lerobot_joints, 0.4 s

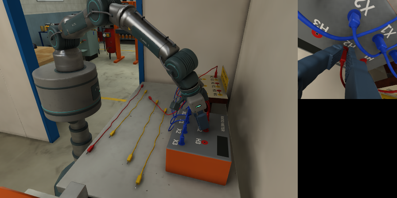R joints 41 65 53 23 49 -59, 684 -465 136, 38 7 -92, -9 100 4, 11. Torso joints 310. Base. Camera 502 -1032 532, -2 89 -46, 100 1 -2
{"j1.pos": 40.8, "j2.pos": 65.4, "j3.pos": 52.7, "j4.pos": 23.4, "j5.pos": 49.4, "j6.pos": -59.0, "grip.pos": 12, "t1.pos": 309.8, "forward.pos": 0.0, "left.pos": 0.0, "turn_left.pos": 0.0}

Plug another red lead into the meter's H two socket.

{"j1.pos": 40.7, "j2.pos": 67.4, "j3.pos": 51.8, "j4.pos": 23.6, "j5.pos": 48.6, "j6.pos": -59.3, "grip.pos": 0, "t1.pos": 309.5, "forward.pos": 0.1, "left.pos": -0.3, "turn_left.pos": 0.0}
